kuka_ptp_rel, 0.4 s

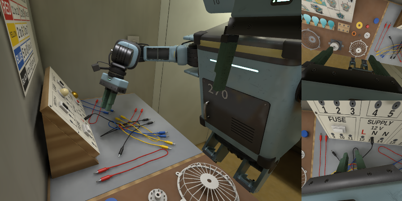R joints 96 60 -75 122 71 -79 42, 485 -250 152, 37 12 -92, 33 -95 1, 22. L joints 148 47 -98 109 122 -101 63, 398 220 369, 0 0 -100, 0 -100 0, 110. Torso joints 462. Base. Camera 621 319 441, -47 -79 -41, -87 48 7

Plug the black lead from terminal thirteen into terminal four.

R: PTP_REL {A1 -6.10, A2 -5.12, A3 -4.95, A4 2.98, A5 -8.29, A6 12.43, A7 -9.55}
L: PTP_REL {A1 -0.32, A2 0.00, A3 -0.18, A4 0.13, A5 -0.13, A6 0.24, A7 0.00}
SET_torso({t1 1.5})
